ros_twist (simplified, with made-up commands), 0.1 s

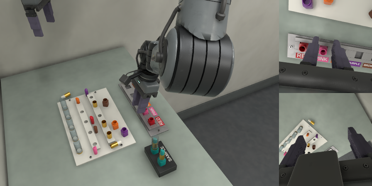R 534 22 265, 0 0 -100, 0 -100 0, 94. L 184 186 62, 21 13 -97, 53 -85 0, 30. Base. Camera 108 760 668, 9 -72 -69, -99 -11 -1

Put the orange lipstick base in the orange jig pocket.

right_twist: {linear: {x: 0.000, y: 0.000, z: 0.000}, angular: {x: 0.00, y: 0.00, z: 0.00}}
right_gripper: {position: 0.094}
left_twist: {linear: {x: 0.123, y: 0.090, z: 0.001}, angular: {x: -0.26, y: 0.30, z: 0.02}}
left_gripper: {position: 0.030}
cmd_vel: {linear: {x: 0.000, y: 0.000}, angular: {z: 0.00}}
